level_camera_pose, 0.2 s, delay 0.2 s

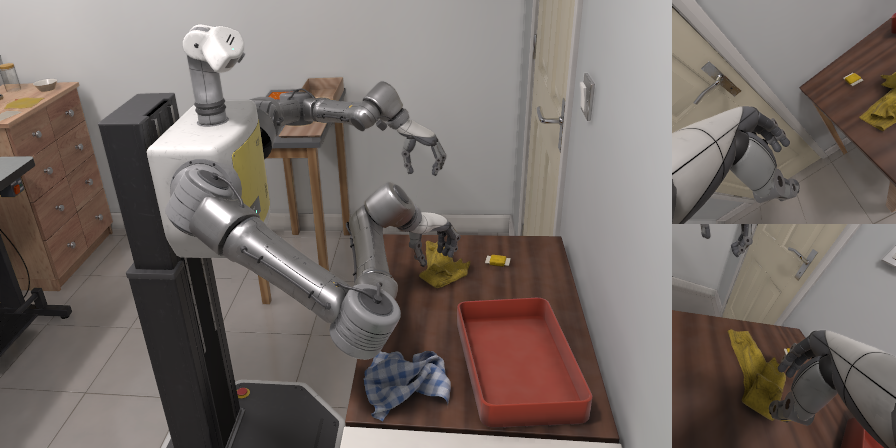R 170 824 1340, 11 99 7, 83 -13 54, 45, tips 14 20 134, 25 81 135, 7 82 135, -12 82 131. L 188 759 1696, 0 100 0, -99 0 15, 51, tips 13 -17 134, 25 -84 135, 7 -85 135, -11 -85 131. Base. Camera 1681, -4 47 88, 100 8 0
R542706585511599507583487554045t500500500i500500500m500500500r500500500 L547690674500600500401500515051t500500500i500500500m500500500r500500500 B500500500

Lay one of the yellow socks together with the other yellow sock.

R542706585513599508583485553045i500499500
